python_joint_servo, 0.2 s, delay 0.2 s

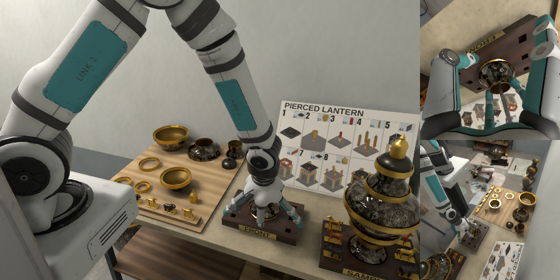R joints 47 37 120 47 19 -98, 432 -316 69, 29 3 -96, 95 11 29, 80, tips 0 -46 146, 102 -33 138, 30 39 146, -30 38 147, -102 -33 138. Torso joints 760. Base. Camera -187 -435 641, 80 36 -48, 38 -92 -5
arm.servo_j([0.828, 0.645, 2.089, 0.827, 0.327, -1.716])
arm.gripper.move(0.080)
arm.move_thumb(0.000, -0.046, 0.146)
arm.move_index(0.102, -0.033, 0.138)
arm.move_middle(0.030, 0.039, 0.146)
arm.move_ring(-0.030, 0.038, 0.147)
arm.move_little(-0.102, -0.033, 0.138)
torso.move(0.760)
base.move(0.000, 0.000, 0.000)

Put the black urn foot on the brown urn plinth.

arm.servo_j([0.831, 0.677, 2.081, 0.885, 0.312, -1.781])
arm.gripper.move(0.077)
arm.move_index(0.103, -0.033, 0.137)
arm.move_middle(0.027, 0.038, 0.146)
arm.move_ring(-0.027, 0.038, 0.146)
